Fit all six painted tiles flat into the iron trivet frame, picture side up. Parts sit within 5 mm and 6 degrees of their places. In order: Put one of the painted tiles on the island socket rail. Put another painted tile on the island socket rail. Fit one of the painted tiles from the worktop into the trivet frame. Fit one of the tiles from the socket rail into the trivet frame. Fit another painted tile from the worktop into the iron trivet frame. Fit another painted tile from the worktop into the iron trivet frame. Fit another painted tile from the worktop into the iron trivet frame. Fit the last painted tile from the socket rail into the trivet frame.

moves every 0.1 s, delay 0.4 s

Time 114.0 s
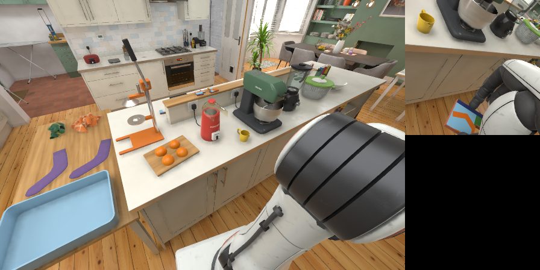C541 R616649353499600500527501596030t521531677i521601678m509564589r486561579l469559572e536536274 E483541

B479545489
B477549488
B476551488
B475554487
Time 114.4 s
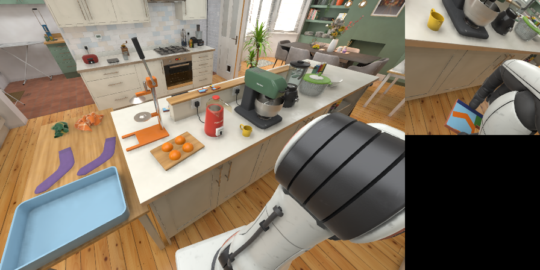C541 R616649353499600500527501596030t521531677i521601678m509564589r486561579l469559572e536536275 E483541

B474557486
B474558486
B472561485
B471562485
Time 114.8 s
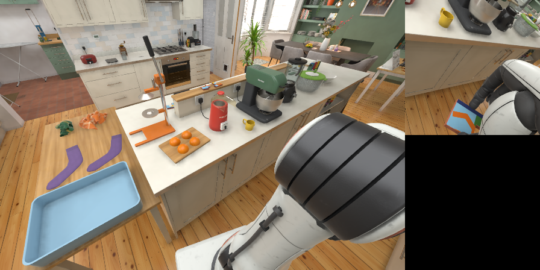C541 R616649353499600500527500596030t521531677i521601678m509564589r486561579l469559572e537536275 E483541

B470564484
B470565484
B470567484
B470567484
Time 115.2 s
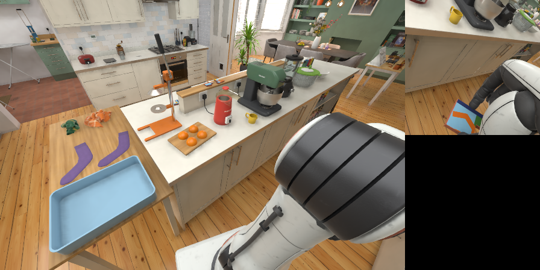C541 R616649353499600500527500596030t521531677i521601678m509564589r486561579l469559572e537536275 E483541

B469567484
B469568483
B468569483
B468569483
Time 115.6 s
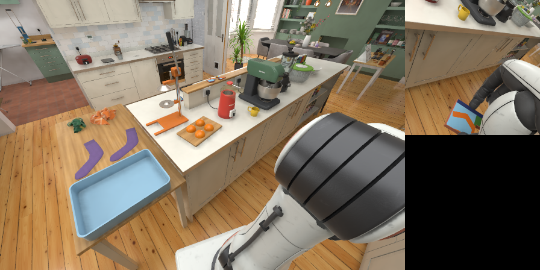C541 R616649353499600500527500596030t521531677i521601678m509564589r486561579l469559572e537536276 E483541

B468568483
B468569483
B469568484
B469568484
